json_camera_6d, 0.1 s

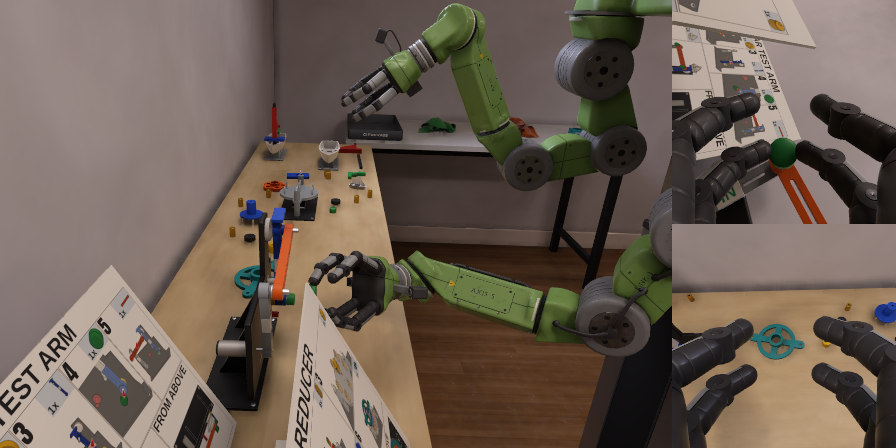R 35 -241 1022, -81 53 25, 2 -39 92, 39, tips 18 -27 146, 18 28 147, -18 28 146, -18 -28 146. L -15 99 716, -66 1 -75, 3 -100 -5, 33, tips 18 25 147, 18 -24 147, -18 -16 145, -18 16 145. Base. Camera 1375, 3 -92 -39
{"right": {"position": [0.035, -0.241, 1.022], "rotation": [-0.587, -0.748, -0.309, 0.019, -0.395, 0.919], "gripper": 0.039, "thumb": [0.018, -0.027, 0.146], "index": [0.018, 0.028, 0.147], "middle": [-0.018, 0.028, 0.146], "ring": [-0.018, -0.028, 0.146]}, "left": {"position": [-0.015, 0.099, 0.716], "rotation": [0.746, 0.053, -0.664, 0.030, -0.999, -0.045], "gripper": 0.033, "thumb": [0.018, 0.025, 0.147], "index": [0.018, -0.024, 0.147], "middle": [-0.018, -0.016, 0.145], "ring": [-0.018, 0.016, 0.145]}, "base": [0.000, 0.000, 0.000]}

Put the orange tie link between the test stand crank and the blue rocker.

{"right": {"position": [0.035, -0.241, 1.021], "rotation": [-0.588, -0.748, -0.310, 0.018, -0.395, 0.918], "gripper": 0.039, "thumb": [0.018, -0.028, 0.146], "index": [0.018, 0.028, 0.147], "middle": [-0.018, 0.028, 0.146], "ring": [-0.018, -0.028, 0.146]}, "left": {"position": [-0.027, 0.100, 0.715], "rotation": [0.753, 0.061, -0.655, 0.034, -0.998, -0.054], "gripper": 0.033, "thumb": [0.018, 0.024, 0.147], "index": [0.018, -0.024, 0.147], "middle": [-0.018, 0.001, 0.138], "ring": [-0.018, -0.001, 0.139]}, "base": [0.000, 0.000, 0.000]}
